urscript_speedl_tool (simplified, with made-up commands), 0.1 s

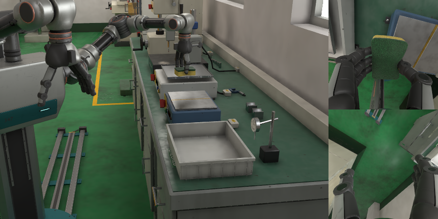R -276 334 1019, 0 100 0, 71 0 70, 126, tips 0 -75 145, 23 74 147, 0 74 147, -23 74 147. L 98 480 1868, 0 100 0, 25 0 -97, 46, tips 0 36 145, 23 -28 147, 0 -28 147, -23 -28 147. Base. Camera 696, 0 35 94, 100 0 0

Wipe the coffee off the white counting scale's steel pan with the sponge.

right: speedl(in_tool([0.000, 0.000, 0.000, 0.00, 0.00, 0.00]), a=5)
right: rq_move(0)
right: set_thumb([0.000, 0.000, 0.000])
right: set_index([0.000, 0.000, 0.000])
right: set_middle([0.000, 0.000, 0.000])
right: set_ring([0.000, 0.000, 0.000])
left: speedl(in_tool([0.000, 0.000, 0.000, 0.00, 0.00, 0.00]), a=5)
left: rq_move(192)
left: set_thumb([0.000, 0.000, 0.000])
left: set_index([0.000, 0.000, 0.000])
left: set_middle([0.000, 0.000, 0.000])
left: set_ring([0.000, 0.000, 0.000])
set_base([-0.254, 0.189, -0.13])
